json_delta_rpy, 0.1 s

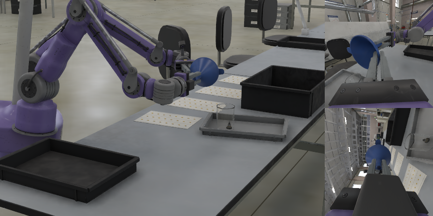R 505 -337 231, 73 69 0, 0 0 -100, 17. L 511 -242 229, -12 -99 0, -99 12 0, 7. Camera -121 -2162 692, 25 92 -29, 97 -26 0

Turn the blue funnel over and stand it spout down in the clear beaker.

{"right": {"rotation": {"roll": 0.0, "pitch": -0.1, "yaw": -0.2}, "grip": 0.55}, "left": {"grip": 0.06}}
